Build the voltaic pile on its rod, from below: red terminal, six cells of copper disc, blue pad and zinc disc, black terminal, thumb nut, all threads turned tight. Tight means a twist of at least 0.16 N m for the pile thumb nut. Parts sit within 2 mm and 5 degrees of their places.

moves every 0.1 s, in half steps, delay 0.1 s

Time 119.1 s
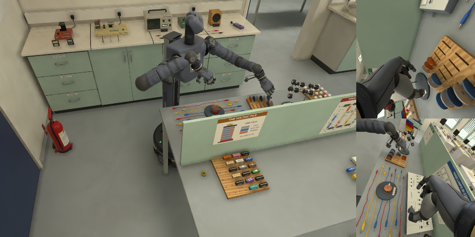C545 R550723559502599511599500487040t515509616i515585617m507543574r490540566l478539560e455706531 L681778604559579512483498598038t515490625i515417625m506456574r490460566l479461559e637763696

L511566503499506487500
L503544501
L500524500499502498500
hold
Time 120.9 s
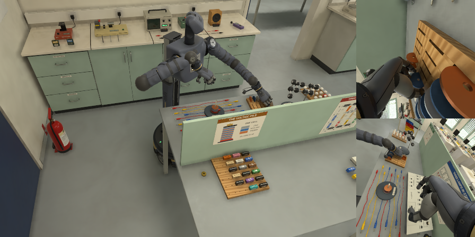C545 R550723559502599511599500487040t515509616i515585617m507543574r490540566l478539560e455706531 L685801604569572509487500599034t515487625i515421625m506456574r490460566l479461559e630771701

Lt500496500i500505500
Lt500501500i500501500
Lt500497500i500504500
Lt501493499i501507499m500500497r500500497l500500497
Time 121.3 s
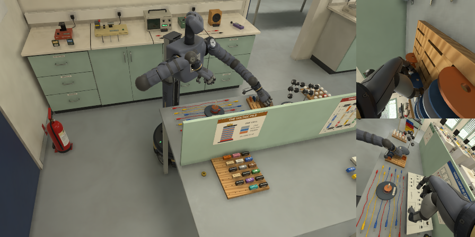C545 R550723559502599511599500487040t515509616i515585617m507543574r490540566l478539560e455706531 L685801604569572509487500599032t515487625i515423625m506456574r490460566l479461559e630772701

Ll501500497
L501498502t501492499i501508499m500500497r500500497
L501490502t500492499m500500497r500500497l501499498
L500482500m500500497l500500498
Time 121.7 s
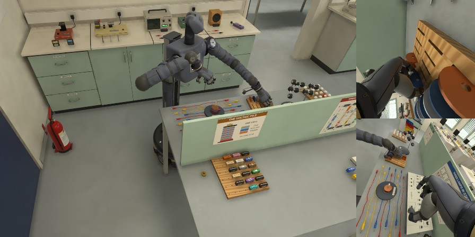C545 R550723559502599511599500487040t515509616i515585617m507543574r490540566l478539560e455706531 L685801604569572509487500599030t515485624i515425625m506456571r490460563l479461556e630772701

L500474500m500500497r500500497l500500498
L500466500m500500497r500500497l500500498
L497442499501498502500
L495418498500498504500m500500497r500499498l500499498
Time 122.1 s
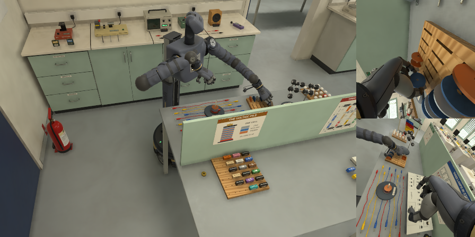C545 R550723559502599511599500487040t515509616i515585617m507543574r490540566l478539560e455706531 L685795604569572509487500599030t515485624i515425625m506456567r490460559l479460554e631770701

L479406496500494516500
L460410490499490531500
L441424485497490536500m500499499r500498499l500499500
L428438486497494539500
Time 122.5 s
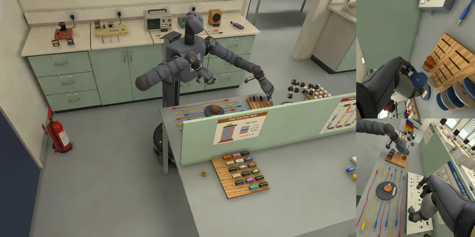C545 R550723560502599511599500487040t515509616i515585617m507543574r490540566l478539560e455706531 L679776603557581511482499598029t515485624i515425625m506456565r490459558l478459552e636764696

L418452484497498539500
L412460483495502540500
L407470481495504540500
L405474482495504540500
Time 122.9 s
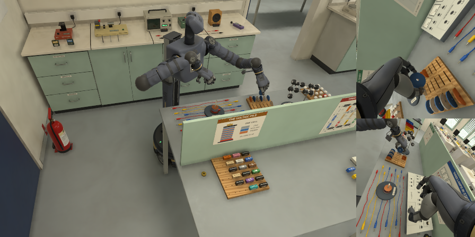C545 R550723560502599511599500487040t515509616i515585617m507543574r490540566l478539560e455706531 L660767600532594508483497598030t515485624i515425625m506455564r490458557l478459552e638761688

L402482481497506539500
L401486480497508539500
L401490480497508539500
L400494481497510540500
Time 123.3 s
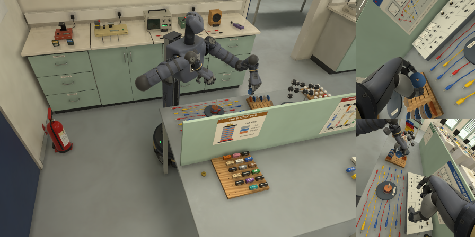C545 R550723559502599511599500487040t515509616i515585617m507543574r490540566l478539560e455706531 L638763595505600505489496599030t515485624i515425625m506455564r490458557l478459552e636763680

L400498481497510540500
L400500481497508539500
L400504481497508539500
L401506480497508539500
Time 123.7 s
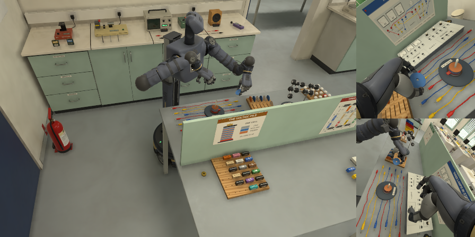C545 R550723559502599511599500487040t515509616i515585617m507543574r490540566l478539560e455706531 L615763591477597503496496600030t515485624i515425625m506455564r490458557l478459552e631769672

L404512481497506540500
L407516481499504539500
L411522484499500539500
L418526484497498539500
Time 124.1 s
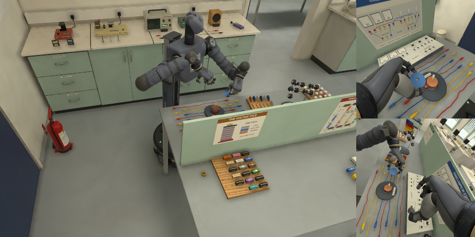C545 R550723559502599511599500487040t515509616i515585617m507543574r490540566l478539560e455706531 L594765587450587503501497600030t515485624i515425625m506455564r490458557l478459552e623777667

L434532489496494537500
L452536492495492532500e456546532
L474538499497492523500e481526540
L493534504e496512537
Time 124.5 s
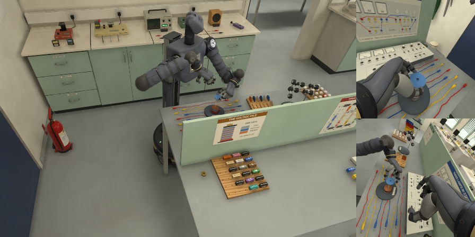C545 R549723559502599511599500487040t515509616i515585617m507543574r490540566l478539560e455706531 L580772585430571498497500600030t515485624i515425625m506455564r490458557l478459552e612788670

L501520506
hold
hold
hold
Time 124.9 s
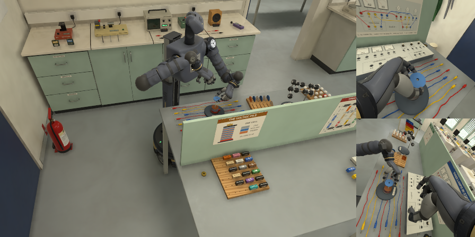C545 R550723559502599511599500487040t515509616i515585617m507543574r490540566l478539560e455706531 L580775585428570497496500600030t515485624i515425625m506455564r490458557l478459552e611790675

hold
hold
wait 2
L498504497
L497508495
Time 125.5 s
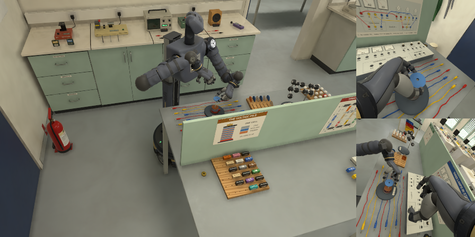C545 R550723559502599511599500487040t515509616i515585617m507543574r490540566l478539560e455706531 L580775585429570497496500600030t515485624i515425625m506455564r490458557l478459552e611790675

L497512495
L498510497
L497508499
L498506501
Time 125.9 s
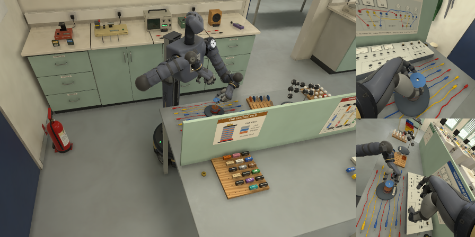C545 R550723559502599511599500487040t515509616i515585617m507543574r490540566l478539560e455706531 L579777584429570497496500600030t515485624i515425625m506455564r490458557l478459552e610790675

hold
hold
hold
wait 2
L500514500
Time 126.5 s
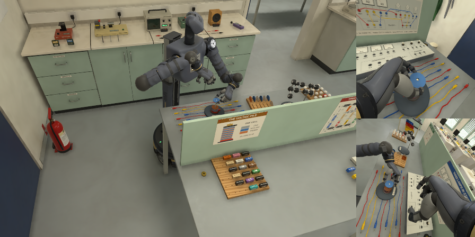C545 R550723559502599511599500487040t515509616i515585617m507543574r490540566l478539560e455706531 L579778584429570497496500600030t515485624i515425625m506455564r490458557l478459552e610790676

L500530500
L500552500
L500566500
L501560502
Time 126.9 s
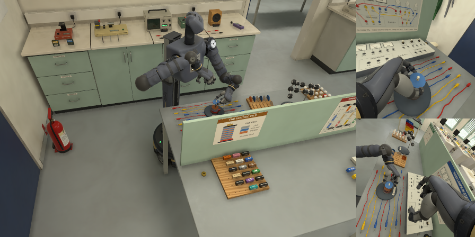C545 R550723559502599511599500487040t515509616i515585617m507543574r490540566l478539560e455706531 L579784584429570497496500600030t515485624i515425625m506455564r490458557l478459552e608792678

L500540500t500494499i500506499
L500520500t500498500i500502500
L500508500t500501500i500499500
L500502500t500502500i500498500
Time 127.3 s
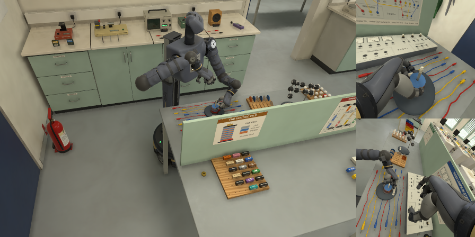C545 R550723559502599511599500487040t515509616i515585617m507543574r490540566l478539560e455706531 L579793584428570497496500600030t515485624i515425625m506455564r490458557l478459552e605794682

Lt500503500i500497500
Lt500504500i500496500
Li500494500m500501505r500502503l500500502
Lm500501507r500502504l501502505
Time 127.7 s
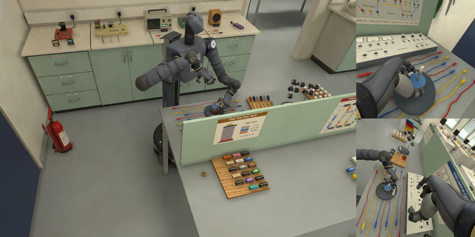C545 R550723559502599511599500487040t515509616i515585617m507543574r490540566l478539560e455706531 L579794584429570497496500600035t515488624i515421625m506455564r490458557l478459552e605794682

L500496500m500501507r500503504
L500482500m500500505r500501505l500500503
L501464502m500500504r500500504l500500502
L501434502t500499500r500499504l500500502
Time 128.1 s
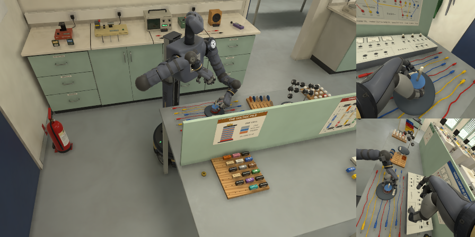C545 R550723559502599511599500487040t515509616i515585617m507543574r490540566l478539560e455706531 L579792584429570497496500600039t515490624i515417625m506456572r490461562l479460557e605794681

L503408501t500499500r500500502
L511402499502504492500r500500501
L522414499504508482500l500501501e548452443
L546436500503508473500
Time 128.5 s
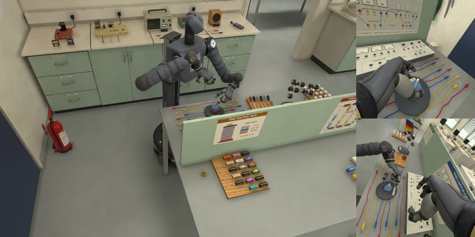C545 R550723560502599511599500487040t515509616i515585617m507543574r490540566l478539560e455706531 L580775584430572498497500600038t515490624i515417625m506456574r490460566l478460559e612788674

L569456500504506466500
L587470504502504462500
L596478503502500462500
L600484503502496462500
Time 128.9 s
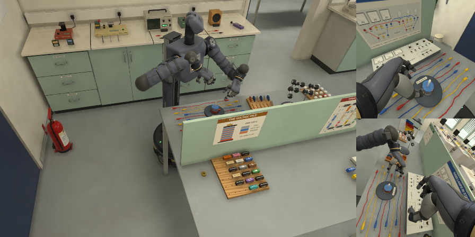C545 R550723559502599511599500487040t515509616i515585617m507543574r490540566l478539560e455706531 L594765585449586503501498600038t515490624i515417625m506456574r490460566l478461560e624776667

L605486503501494461500
L608490504503494461500
L607494502503492461500
L607498502502492462500
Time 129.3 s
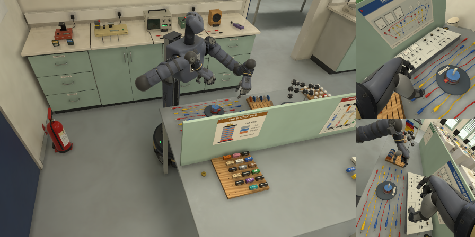C545 R550723559502599511599500487040t515509616i515585617m507543574r490540566l478539560e455706531 L618763585475597503497496600038t515490624i515417625m506456574r490460566l478461560e633766669

L605502503503492464500
L605504503503492464500
L605508503503490461500
L607514502503492461500
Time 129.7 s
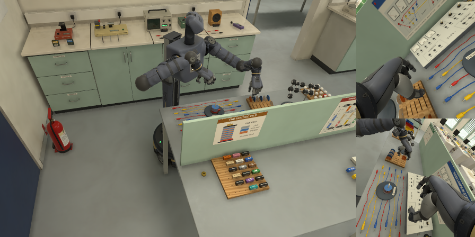C545 R550723559502599511599500487040t515509616i515585617m507543574r490540566l478539560e455706531 L641763586501600504490496599038t515490624i515417625m506456574r490460566l478461560e637759673

L604516501503492461500
L602522502503494461500
L600528503505496460500
L598534502505498460500
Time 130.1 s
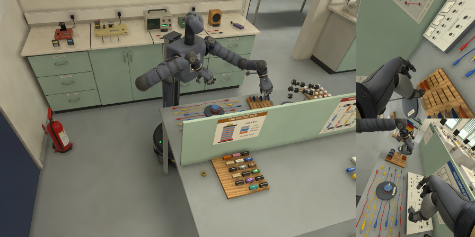C545 R550723559502599511599500487040t515509616i515585617m507543574r490540566l478539560e455706531 L665766586528596508483496598038t515490624i515417625m506456574r490460566l478461560e640755676

L592542501503500461500
L583554501503502461500
L573564503503506461500
L552576503500510468500
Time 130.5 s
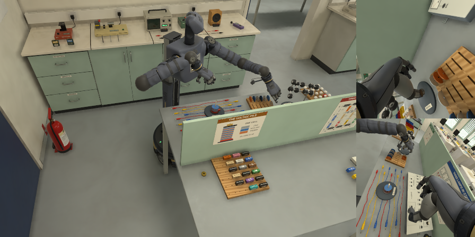C545 R550723559502599511599500487040t515509616i515585617m507543574r490540566l478539560e455706531 L686774587554583512482497598038t515490624i515417625m506456574r490460566l478461560e639756678

L531582503500510475500
L513568502498506485500
L502546499
L499522498
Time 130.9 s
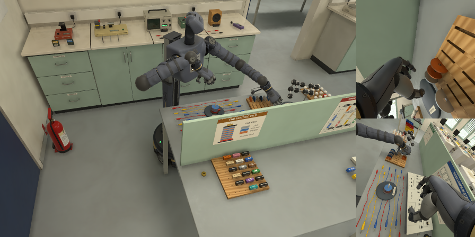C545 R550723560502599511599500487040t515509616i515585617m507543574r490540566l478539560e455706531 L695789588569572510487499599038t515490624i515417625m506456574r490460566l478461560e637763682

hold
hold
hold
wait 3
L500510500
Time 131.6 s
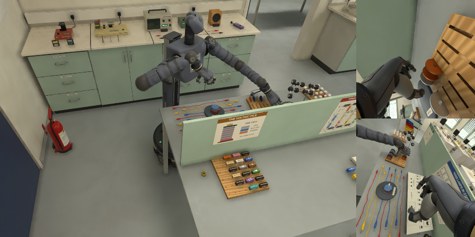C545 R550723559502599511599500487040t515509616i515585617m507543574r490540566l478539560e455706531 L695792587569572509487500599038t515490624i515417625m506456574r490460566l478461560e636764682

L500520500
L498528501
L498532501500502500500
L498530501
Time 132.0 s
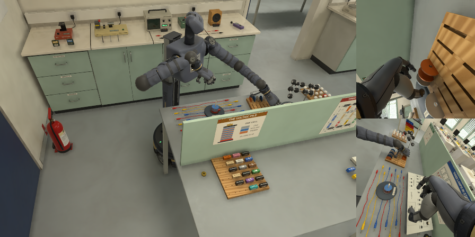C545 R550723559502599511599500487040t515509616i515585617m507543574r490540566l478539560e455706531 L695796588569572509487500599038t515490624i515417625m506456574r490460566l478461560e635766682

L500522500t500496500i500504500
L500514500t500495500i500505500
L500510500i500505500
Lt500496500i500505500
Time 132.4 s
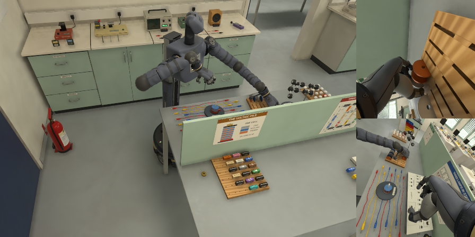C545 R550723559502599511599500487040t515509616i515585617m507543574r490540566l478539560e455706531 L695801588569572509488500599033t515486624i515421625m506456574r490460566l478461560e634767682

Lt500501500i500505500
Lt500501500i500501500
Lt501496500i501504500m500500499r500500499l501500499
Lt501492499i501507499m500500497r500500497l501500497
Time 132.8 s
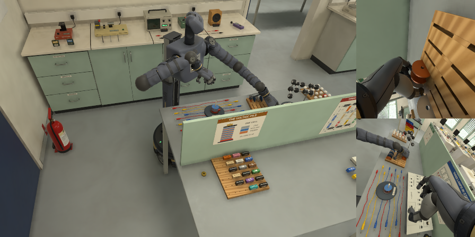C545 R550723559502599511599500487040t515509616i515585617m507543574r490540566l478539560e455706531 L695801587569572508488500599032t515487624i515423626m506456574r490460566l478461560e634768682

hold
Lt500492499i500508499m500500497r500500497
L500492500m500500497r500500497l501500497
L500482500m500500497
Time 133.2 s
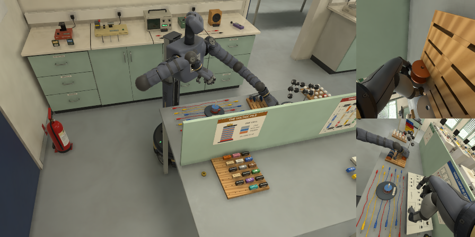C545 R550723559502599511599500487040t515509616i515585617m507543574r490540566l478539560e455706531 L695801587569572509488500599029t515484624i515424625m506456571r490460563l479461557e634768682

L500472500i501508499m500500497r500500497
L500462500m500500497l500499498
L500438500501498502500
L495414498500496504500m500500497r499499498
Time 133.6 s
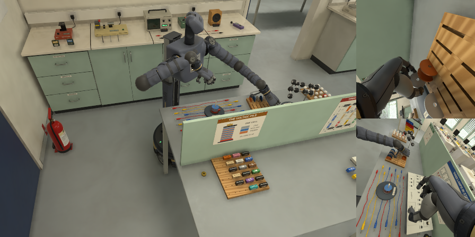C545 R550723559502599511599500487040t515509616i515585617m507543574r490540566l478539560e455706531 L695795587569572509488500599029t515485624i515424625m506456567r491460560l479461554e635766682

L476404498498494517500
L455410498499490531500m500499498l500499499
L434424496498492538500
L417440496497494539500r500498499l500499499e510474481
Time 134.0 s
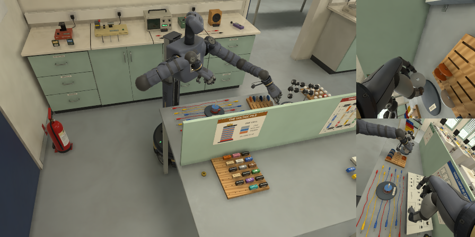C545 R550723560502599511599500487040t515509616i515585617m507543574r490540566l478539560e455706531 L688776587557582511483499598030t515485624i515424625m506456564r490460558l479459553e638759680

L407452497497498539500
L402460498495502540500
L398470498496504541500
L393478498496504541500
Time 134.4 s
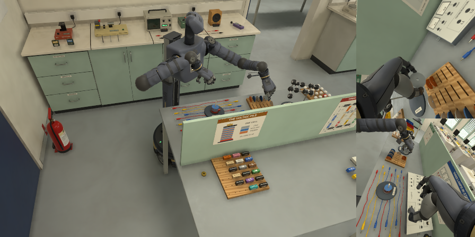C545 R550723559502599511599500487040t515509616i515585617m507543574r490540566l478539560e455706531 L667766586532594508483497599030t515485624i515424625m506455564r490458557l478459552e640755677

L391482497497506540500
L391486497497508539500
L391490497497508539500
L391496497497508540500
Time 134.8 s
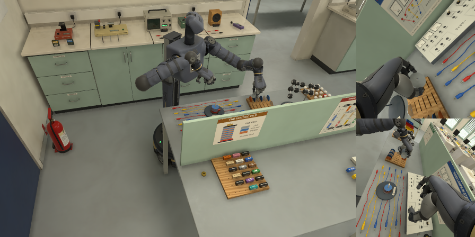C545 R550723559502599511599500487040t515509616i515585617m507543574r490540566l478539560e455706531 L643763586505600504489496599030t515485624i515424625m506455564r490458557l478459552e638758673

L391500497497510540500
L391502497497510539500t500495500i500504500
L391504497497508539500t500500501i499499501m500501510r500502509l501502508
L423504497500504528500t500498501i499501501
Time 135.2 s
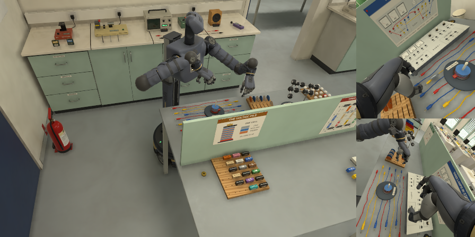C545 R550723559502599511599500487040t515509616i515585617m507543574r490540566l478539560e455706531 L619763585477597502497497600017t515476624i516433625m506455564r490458558l478459552e633765670

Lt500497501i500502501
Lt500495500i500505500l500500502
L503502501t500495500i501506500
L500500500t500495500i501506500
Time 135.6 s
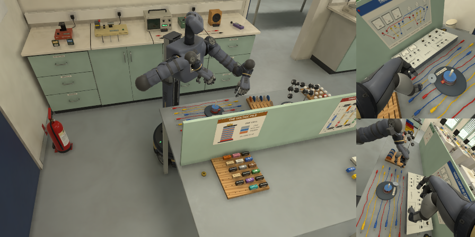C545 R550723559502599511599500487040t515509616i515585617m507543574r490540566l478539560e455706531 L612763585469595503498496600012t515473625i515435626m506456574r490460566l479461560e631768668

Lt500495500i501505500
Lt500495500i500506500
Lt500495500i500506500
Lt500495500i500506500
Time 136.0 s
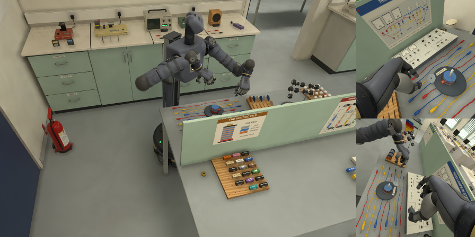C545 R549723559502599511599500487040t515509616i515585617m507543574r490540566l478539560e455706531 L612763585469595503498496600003t515467625i516442626m506456574r490460566l479461560e630768668

Lt500495500i501506500
L498500501t500503500i500497500
L487506498498504505500t500513500i499483500
L477516492499508510500t499522500i498474500
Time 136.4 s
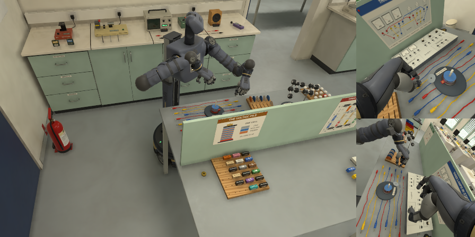C545 R550723559502599511599500487040t515509616i515585617m507543574r490540566l478539560e455706531 L611763585469595503498496600000t515465625i516445626m506456574r490460566l479461560e630768668

L473538481501514518500t500524500i499473500
L475556473504516528500
L483562473506518531500i500492499
L488558475507518533500
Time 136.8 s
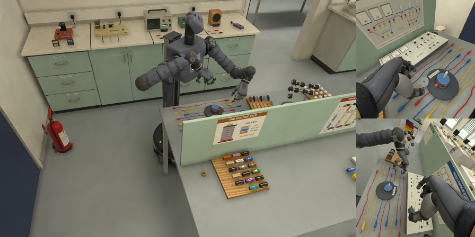C545 R549723559502599511599500487040t515509616i515585617m507543574r490540566l478539560e455706531 L605772581455589508509495599038t515490625i515416626m506456574r490460566l479461560e626773666

L493554479507518533500
L495550482507518533500
L497548486507518533500e494496481
L499546489507516533500e506484483
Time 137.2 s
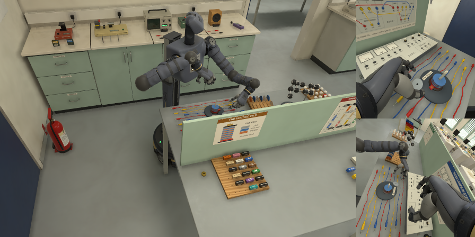C545 R550723559502599511599500487040t515509616i515585617m507543574r490540566l478539560e455706531 L603783577436574521525494597041t515491625i515415625m506456574r490460566l479461560e621776661

L505546493507514528500e505482481
L504546495505512525500e494492473
L501540497503508514500
L497534499
